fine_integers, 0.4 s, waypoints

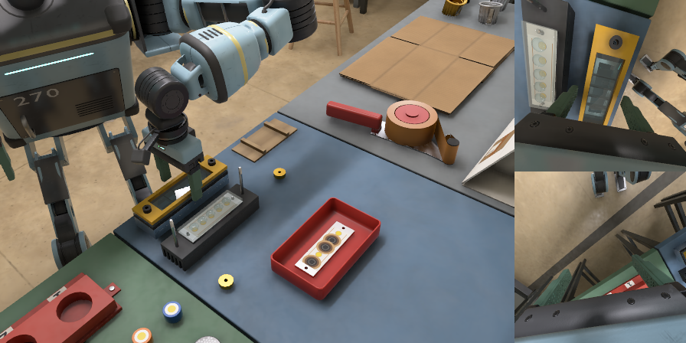R 394 -177 157, 0 0 -100, 0 100 0, 110. L 445 162 53, 0 0 -100, -90 -43 0, 78. Base. Camera 1181 37 715, -70 27 -66, 40 91 -5
39415,-17735,15713,6,31410,5,11000,44465,16153,5311,26546,-16770,-64,7847,0,0,0

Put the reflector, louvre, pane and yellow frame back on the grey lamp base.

39415,-17741,15710,6,31409,7,11000,44523,16170,2406,26553,-16773,-28,7847,0,6,0
